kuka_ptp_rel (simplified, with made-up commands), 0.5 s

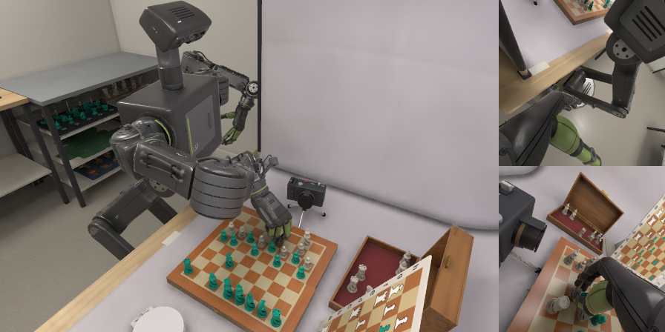R joints 101 28 -120 135 51 -91 135, 372 -116 805, 1 0 -100, 93 -38 1, 12, tips 15 33 124, 24 60 126, 6 58 125, -10 42 58, -21 41 52. L joints 85 137 -107 137 111 -98 -20, -15 347 855, -85 -20 -48, -49 63 60, 96, tips 15 12 123, 21 -106 124, 4 -106 125, -13 -107 122, -28 -104 102. Torso joints 321. Base. Camera 527 -740 1453, -30 78 -55, 94 35 -1

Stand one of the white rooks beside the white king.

R: PTP_REL {A1 -0.01, A2 -0.05, A3 0.03, A4 -0.01, A5 0.03, A6 -0.05, A7 0.02}
R: GRIP(22.5)
R: SET_thumb({thumb_x -0.1, thumb_y -0.4, thumb_z -0.1})
R: SET_index({index_x 0.0, index_y 1.0, index_z -0.7})
R: SET_middle({middle_x 1.0, middle_y 1.5, middle_z -0.1})
R: SET_ring({ring_x 0.1, ring_y -0.6, ring_z 5.0})
R: SET_little({little_x 0.0, little_y -1.1, little_z 6.3})
L: PTP_REL {A1 0.00, A2 0.01, A3 -0.02, A4 -0.05, A5 -0.01, A6 -0.01, A7 -0.07}
